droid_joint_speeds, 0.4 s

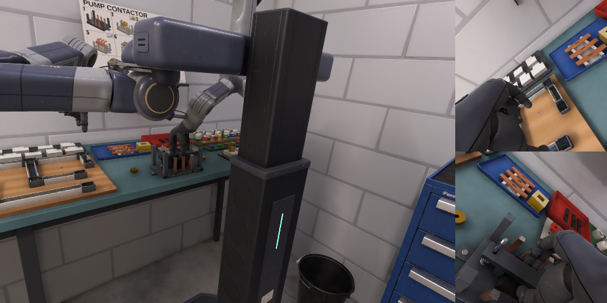R joints 8 93 -104 126 52 -95 121, 332 -7 65, 0 0 -100, 100 1 0, 31, tips 15 23 124, 23 70 126, 6 69 125, -10 40 66, -21 39 59. L joints 90 95 -72 127 81 -73 41, 395 296 183, 0 0 -100, -100 -1 0, 41, tips 15 -8 124, 15 -85 125, 6 -44 74, -10 -40 66, -22 -39 59. Torso joints 538. Base. Camera -473 450 390, 71 -63 -31, -63 -77 9

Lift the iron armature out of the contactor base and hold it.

[0.00, 0.00, 0.00, 0.01, 0.00, 0.00, 0.00, 0.94, 0.000, 0.012, -0.001, 0.000, -0.012, 0.000, 0.001, -0.018, 0.000, 0.000, 0.000, 0.000, 0.000, 0.000, 0.000, 0.00, 0.00, 0.00, 0.00, 0.00, 0.00, 0.00, 0.57, 0.000, 0.000, 0.000, 0.000, 0.000, 0.000, 0.000, 0.000, 0.000, 0.000, 0.000, 0.000, 0.000, 0.000, 0.000, 0.000, 0.000, 0.000, 0.000]
